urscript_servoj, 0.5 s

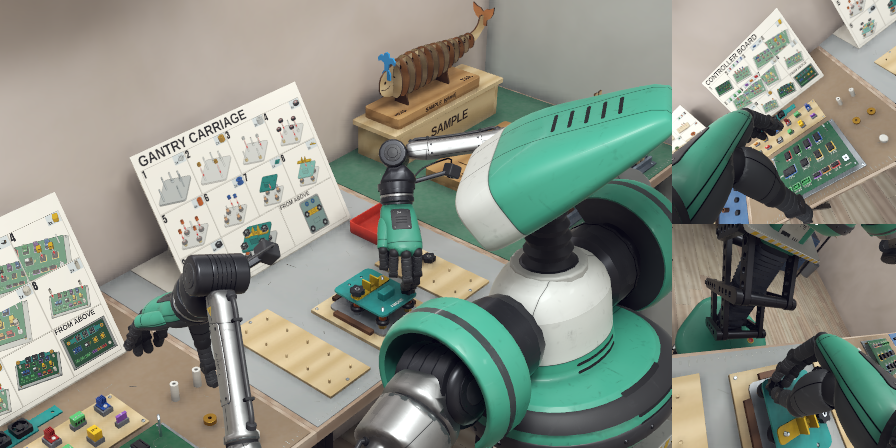R joints 105 51 -106 92 131 -86 -101, 432 -180 921, 0 0 -100, -74 68 0, 4, tips 15 37 125, 23 55 125, 7 56 125, -10 40 66, -21 39 60. L joints -11 73 61 131 85 -99 25, 362 380 1116, 0 0 -100, -100 0 0, 96, tips 15 12 123, 21 -106 124, 4 -106 125, -13 -107 122, -28 -104 102. Torso joints 235. Base. Camera -592 1088 2065, 58 -61 -53, -73 -68 -1
servoj([1.8343, 0.8826, -1.8453, 1.6126, 2.2864, -1.4983, -1.7688]) # right
rq_move(244) # right
set_thumb([0.015, 0.037, 0.125]) # right
set_index([0.023, 0.055, 0.125]) # right
set_middle([0.007, 0.056, 0.125]) # right
set_ring([-0.010, 0.040, 0.066]) # right
set_little([-0.021, 0.039, 0.060]) # right
servoj([-0.1969, 1.2692, 1.0566, 2.2782, 1.4805, -1.7217, 0.4431]) # left
rq_move(0) # left
set_thumb([0.015, 0.012, 0.123]) # left
set_index([0.021, -0.106, 0.124]) # left
set_middle([0.004, -0.106, 0.125]) # left
set_ring([-0.013, -0.107, 0.122]) # left
set_little([-0.028, -0.104, 0.102]) # left
set_torso([0.235])
set_base([0.000, 0.000, 0.0000])

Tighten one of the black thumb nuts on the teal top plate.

servoj([1.9335, 1.2009, -1.9670, 1.9683, 2.0727, -0.9196, -0.9050]) # right
rq_move(241) # right
set_thumb([0.015, 0.037, 0.124]) # right
set_index([0.024, 0.058, 0.126]) # right
set_middle([0.006, 0.057, 0.126]) # right
servoj([-0.2033, 1.2681, 1.0477, 2.2790, 1.4733, -1.7133, 0.4433]) # left
set_torso([0.238])
set_base([0.000, 0.000, 0.0002])
